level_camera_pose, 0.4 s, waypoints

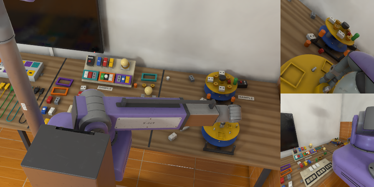R 404 1211 963, -1 100 0, 25 0 97, 22, tips 16 28 122, 24 63 123, 6 65 122, -8 29 64, -18 31 56. Base. Camera 1312, 0 72 69, 100 0 0
R601803491499600500525500597022t500500500i500500500m500500500r500500500l500500500 B500500500

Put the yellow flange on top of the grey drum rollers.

R601803491499600500525500597038t500492500i500510500m500508500r500500503l501500508
